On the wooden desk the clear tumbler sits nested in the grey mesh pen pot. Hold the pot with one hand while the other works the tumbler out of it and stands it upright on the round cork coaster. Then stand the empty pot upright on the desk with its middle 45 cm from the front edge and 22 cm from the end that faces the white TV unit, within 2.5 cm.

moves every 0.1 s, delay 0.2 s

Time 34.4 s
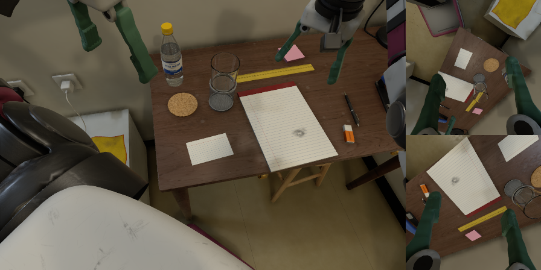C560 R553587340500600500418500558100e562550282 L468560316500600500418500558100e410507303

hold
L501500500
L504501502499498498500
L508502505497495494500
L513504509496492490500
L518506513494488486500
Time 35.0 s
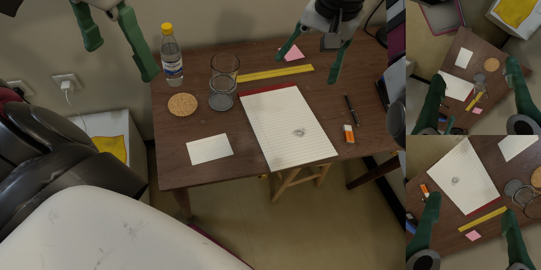C560 R553587340500600500418500558100e561550283 L470560317502600499417502556100e410507303

L522507516491484483500
L525508520488481481500
L527509523486478480500
L527511527483474479500
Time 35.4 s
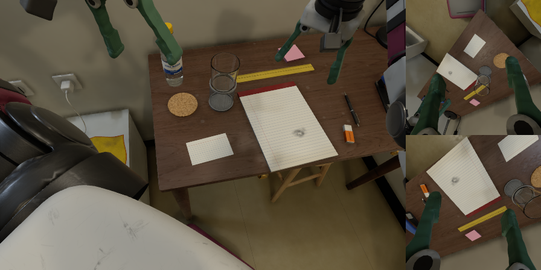C560 R553587340500600500418500557100e562550282 L479563324529595488411532532100e407523312

L526513531479471479500
L523516534476469479500
L520520537474468480500
L515525538472467481500
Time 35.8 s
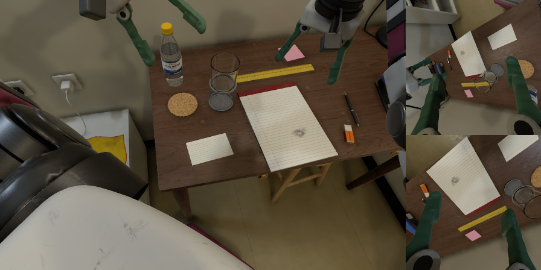C560 R553587340500600500418500557100e562550282 L490569337563575481423560480100e406545318

L510530537470467483500
L505535535469468485500
L501539531470470486500
L498541526471472488500
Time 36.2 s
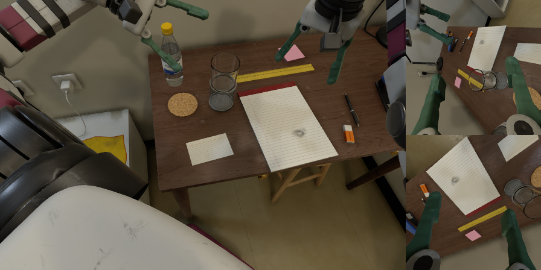C560 R553587340500600500418500557100e562550282 L495582353587548490462552424100e408570316

L496542521473475490500
L496539516476479492500
L496534511480483494500
L496528507485487496500
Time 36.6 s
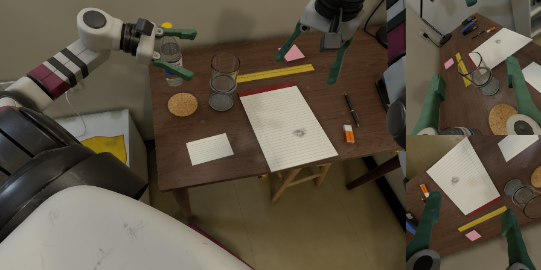C560 R553587340500600500418500557100e562550282 L494598361594534505498522402100e410585309

L497519503490491497500
L498510501495495499500
L499503500498498500500
L500500500
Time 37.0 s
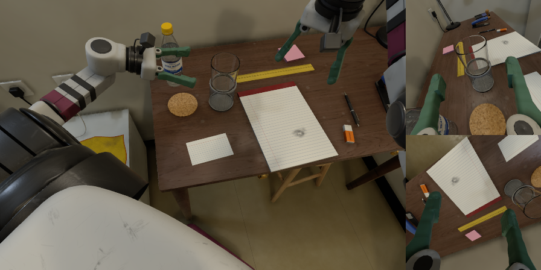C560 R553587340500600500418500557100e562550282 L492609364594530516516500401100e413594303

hold
hold
hold
L510503502
L522506503
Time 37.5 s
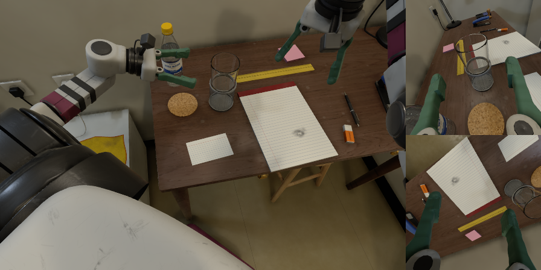C560 R553587340500600500418500557100e562550282 L492609364594530516517500401100e413594303

L532509505
L537511507
L536511506
L530509504
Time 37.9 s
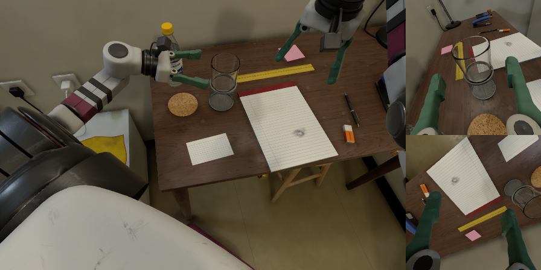C560 R553587340500600500418500558100e562550282 L505613366594530516517500401100e424601306

L522506503
L516504502
L509502501
hold
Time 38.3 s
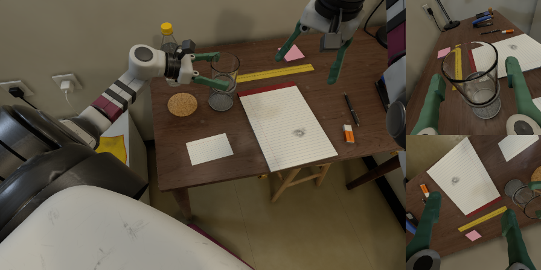C560 R553587340500600500418500557100e561550282 L515616368594530516517500401100e433604308

hold
L499500500500500500460
hold
hold
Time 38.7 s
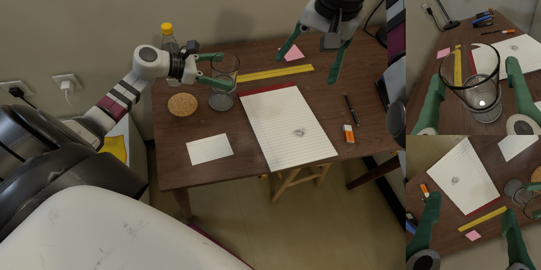C560 R553587340500600500418500557100e562550282 L516616368594530516517500401100e435605308

hold
hold
hold
hold
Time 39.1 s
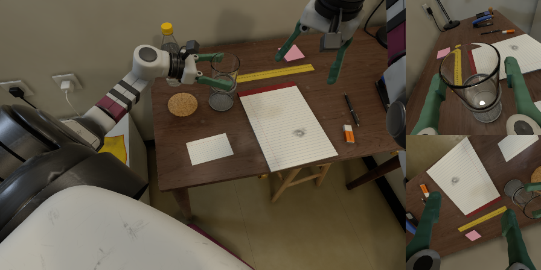C560 R553587340500600500418500557100e561550282 L516616368594530516517500401091e435605308

hold
hold
hold
hold
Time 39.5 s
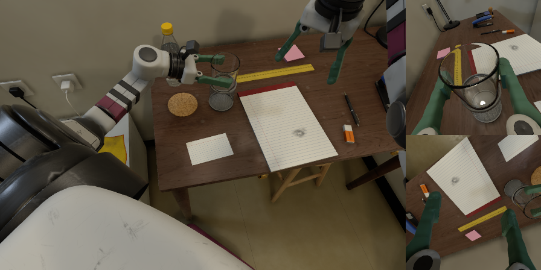C560 R553587340500600500418500557100e561550282 L516616368594530516517500401077e435605308

hold
R503500501501502503500 L501493499
R506501503503505506500 L503486498500501500500
R509503504504507509500 L509479494501504500500
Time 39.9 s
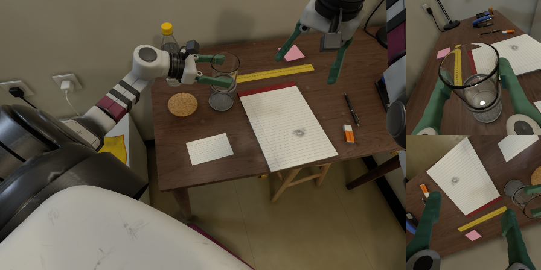C560 R554587340498600501419498558100e562550282 L517616368594530516517500401077e435605308

R511503505505509511500 L516476489501507500500
R511504505505510512500 L524477482500510500500
R510506505505511514500 L530482477500512499500
R509507505505511514500 L533487475500513499500
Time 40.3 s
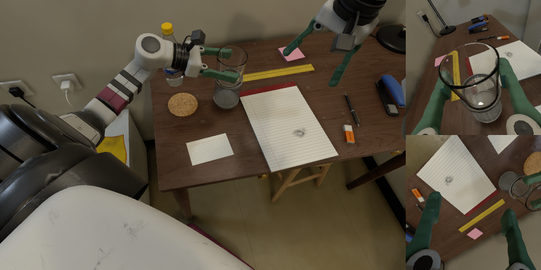C560 R558588342486599507427485566100e567552281 L521608365595531509510500400077e435603311

R508507504504511514500 L534490475500514500500
R506508503504511515500 L531493477500513500500
R504509503503511515500 L526495480500512500500
R504509502502511515500 L519497484500509500500
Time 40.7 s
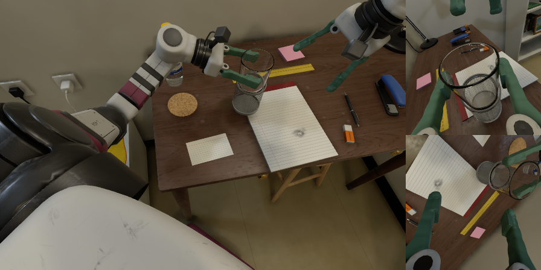C560 R561591344467593517444466576100e574557277 L536603354595530490490500401077e446604315

R503510501502511515500 L513498489500506500500
R501511500502511515500 L506499494
R500511499501510515500 L502498498
R500512499501510515500
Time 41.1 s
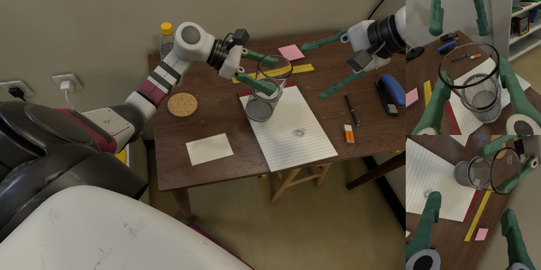C560 R563596345451583528467453582100e579564273 L543602348593530479478499402077e456604316

R500512498500510515500
R499513497499510515500
R499513497499510515500
R498513496499510516500
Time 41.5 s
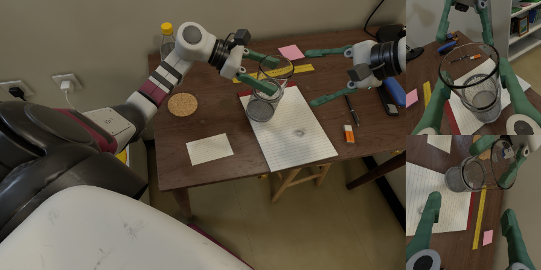C560 R563601345438570536491448585100e581573269 L544602348593530479478499402077e457604316

R498514495499510516500
R497514495498510515500
R497514494497509515500
R497514494497509516500
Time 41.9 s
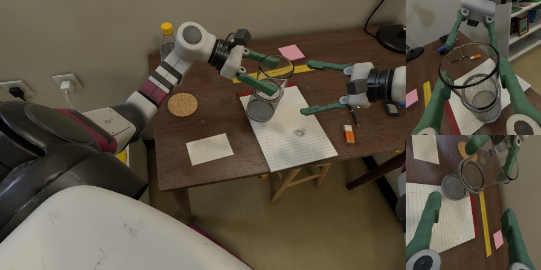C560 R562608343429553547520452585100e581586262 L544602348593530479478499402077e457604316

R497514493497509516500
R497515492497509515500
R497515492497509515500
R496514492497509516500
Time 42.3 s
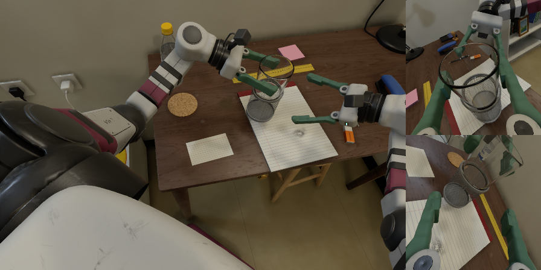C560 R561614341425540553539462584100e579592257 L544602348593530479478499402077e457604316

R496514491496509516500
R496515490496509515500
R496515490496509515500
R496513491496509514500
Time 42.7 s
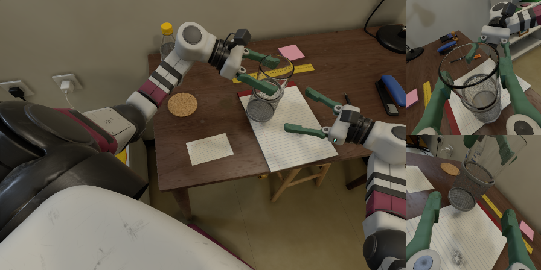C560 R559621336426523563560480578100e573603249 L544602348593530479478499402077e457604316

R497512491496507513500
R498509492497505510500
R498506495498504507500
R499503497
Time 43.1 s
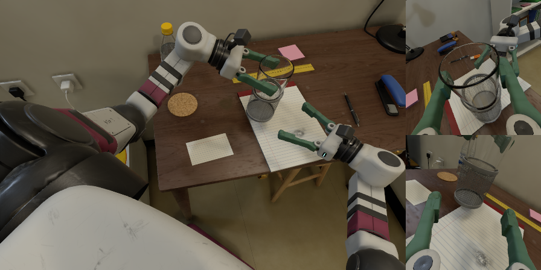C560 R558626333429514570570496572100e570608244 L544602348593530479478499402077e457604316

R499501499500501501500
hold
hold
hold
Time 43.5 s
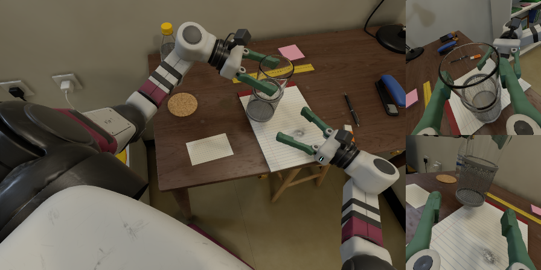C560 R558628332431511572572500569100e567609242 L544602348593530479478499402077e457604316

hold
R500499499
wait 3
R492501506
R484502515
R477503523
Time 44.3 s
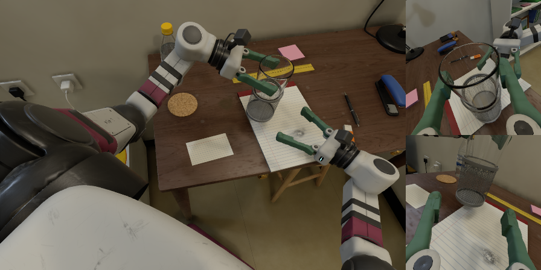C560 R557628333431511572572500569100e567609243 L544602348593530479478499402077e457604316

R473504528
R474504526499500500500
R478503521
R484502516
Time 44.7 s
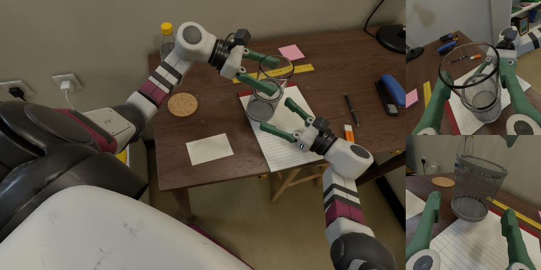C560 R547629343431511571572500570100e564606250 L544602348593530479478499402077e457604316

R488502512
R493501506
R498500502
hold
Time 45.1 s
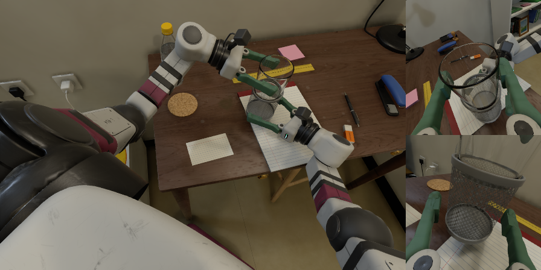C560 R540630350431511571572501570100e561599259 L544602348593530479478499402077e457604316

R501500499500500500460
hold
hold
hold
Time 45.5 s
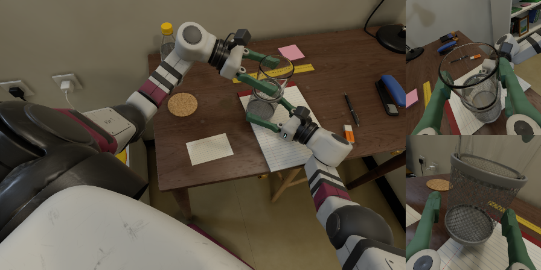C560 R540631350431512571572501570100e561598260 L544602348593530479478499402077e457604316

hold
hold
hold
hold
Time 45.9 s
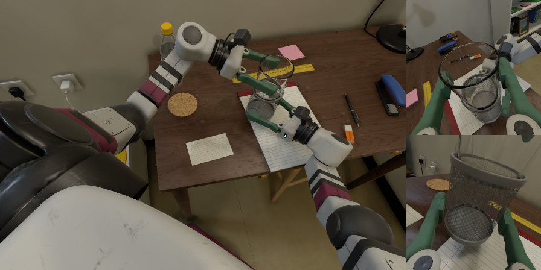C560 R541631350431512571572501570081e561598260 L544602348593530479478499402077e457604316

hold
hold
hold
hold
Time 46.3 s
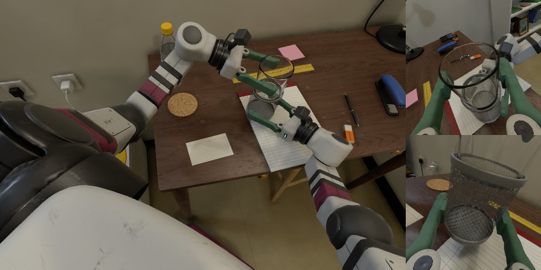C560 R541631350431512571572501570079e561598260 L544602348593530479478499402077e457604316

L499497499500498500500
L499494500500496499500
L500492500500493499500
L500492501500489500500
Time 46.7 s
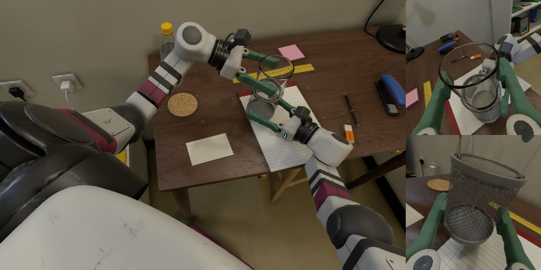C560 R540630350430511571571501570079e561598260 L544602348593530480479500402077e456604316

L500492501500487500500
L500491500500488499500
L500491500500488499500
L500491500500490499500
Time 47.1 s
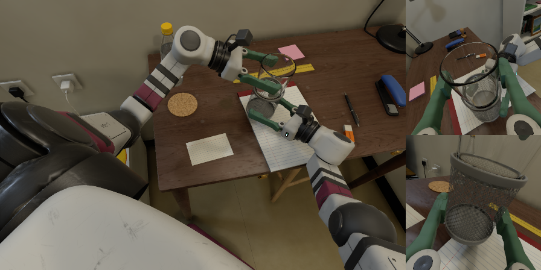C560 R541629350429511570570501571079e562597261 L544600348595531492492500400076e454606314

L500489500500493499500
L500489500500495499500
L499491499
L499491499
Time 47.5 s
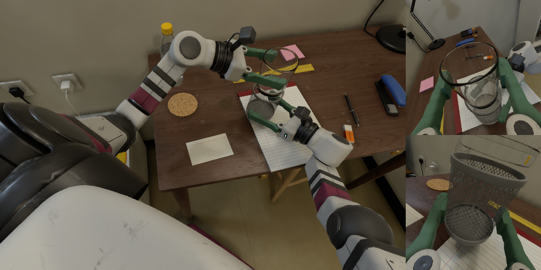C560 R541631350431512571572501570078e561598260 L544596349595530506506500400075e451607312

hold
L500498500
hold
hold
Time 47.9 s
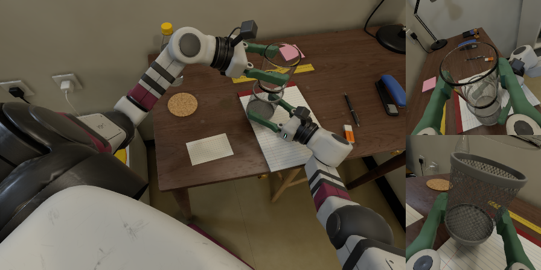C560 R541631350431512571572501569078e561598260 L544593349595530507507500400075e450606313

L491495502500498500500
L482493505500496500500
L470497509500494500500
L461503513500492499500
L456509514500491499500
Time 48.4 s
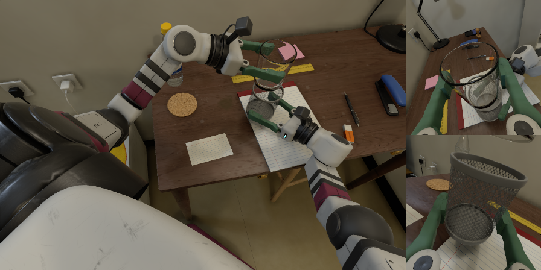C560 R540631350431512571572501570078e561598260 L540592350595530510510500401075e446604314

L453513514500490500500
L453517514500490500500
L454520513500490500500
L456523512501490500500
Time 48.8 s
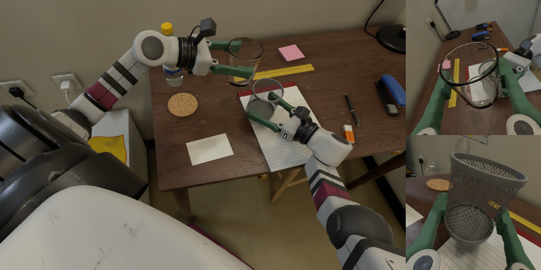C560 R541631350431512571572501570078e561598260 L519596357592530523525500403075e422598307

L457526511501491500500
L459530511500491500500
L462534510500491500500
L467539508500493500500
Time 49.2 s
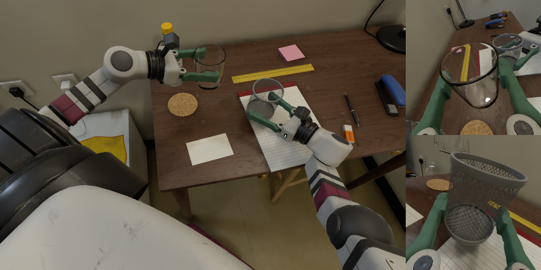C560 R541631350431512571572501570078e561598260 L502605362589530534536500407075e413596299

L473542505500494500500
L482540503500496500500
L489535501500497500500
L495526500
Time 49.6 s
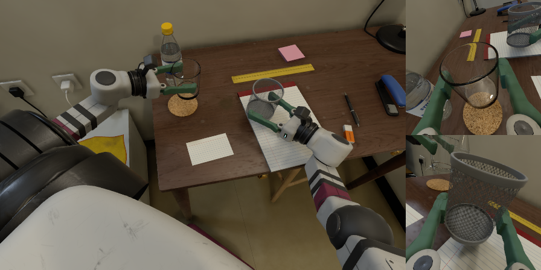C560 R541631350431512571572501569078e561598260 L487624366585530544546499411075e413602288

L498518500
L499512500
L499508499
L500504499
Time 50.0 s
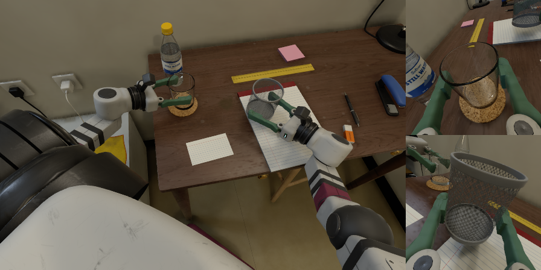C560 R541631350431512571572501569078e561598260 L485634366584530546548500412075e417606286

hold
hold
hold
L500500500500500500500
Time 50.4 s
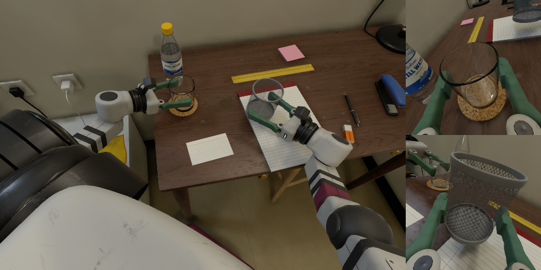C560 R541631350431512571572501570078e561598260 L485636366584529546548500412075e418607286

hold
hold
hold
L500499500
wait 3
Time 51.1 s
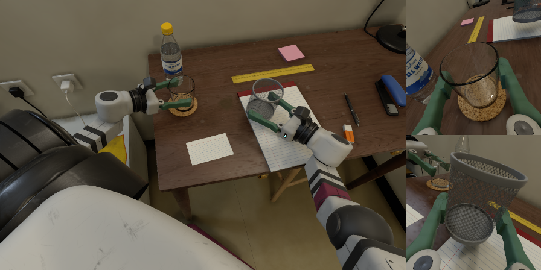C560 R541631350431512571572501570078e561598260 L484636366584529546548500412075e418607286

hold
hold
hold
hold
L500500499500500500524
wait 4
L500499500
hold
